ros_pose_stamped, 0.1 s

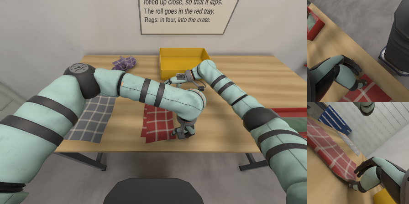R 590 -84 25, 0 38 -93, 0 93 38, 24, tips 13 21 105, 18 58 105, 3 56 105. L 341 -98 18, 0 50 -87, 1 87 50, 22, tips 13 -21 104, 18 -56 104, 3 -55 105. Base. Head 0 42. Camera 166 -1 468, 61 0 -79, 0 -100 0
right_pose: {position: {x: 0.5904, y: -0.0838, z: 0.0254}, orientation: {x: 0.000, y: 0.981, z: 0.192, w: 0.002}}
right_gripper: {position: 0.0240}
right_thumb: {thumb_x: 0.0126, thumb_y: 0.0207, thumb_z: 0.1045}
right_index: {index_x: 0.0177, index_y: 0.0583, index_z: 0.1054}
right_middle: {middle_x: 0.0033, middle_y: 0.0563, middle_z: 0.1049}
left_pose: {position: {x: 0.3413, y: -0.0981, z: 0.0183}, orientation: {x: -0.002, y: -0.966, z: -0.259, w: 0.001}}
left_gripper: {position: 0.0220}
left_thumb: {thumb_x: 0.0131, thumb_y: -0.0211, thumb_z: 0.1040}
left_index: {index_x: 0.0177, index_y: -0.0559, index_z: 0.1045}
left_middle: {middle_x: 0.0035, middle_y: -0.0554, middle_z: 0.1047}
base: {forward: 0.0000, left: 0.0000, turn_left: 0.000}
head: {pan: 0.001, tilt: 0.734}

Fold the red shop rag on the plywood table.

right_pose: {position: {x: 0.5909, y: -0.0851, z: 0.0272}, orientation: {x: 0.000, y: 0.981, z: 0.193, w: 0.002}}
right_gripper: {position: 0.0248}
right_thumb: {thumb_x: 0.0127, thumb_y: 0.0199, thumb_z: 0.1045}
right_index: {index_x: 0.0179, index_y: 0.0575, index_z: 0.1052}
right_middle: {middle_x: 0.0033, middle_y: 0.0582, middle_z: 0.1050}
left_pose: {position: {x: 0.3414, y: -0.0996, z: 0.0192}, orientation: {x: -0.002, y: -0.966, z: -0.259, w: 0.001}}
left_gripper: {position: 0.0252}
left_thumb: {thumb_x: 0.0131, thumb_y: -0.0207, thumb_z: 0.1042}
left_index: {index_x: 0.0177, index_y: -0.0590, index_z: 0.1054}
left_middle: {middle_x: 0.0034, middle_y: -0.0579, middle_z: 0.1050}
base: {forward: 0.0000, left: 0.0002, turn_left: 0.000}
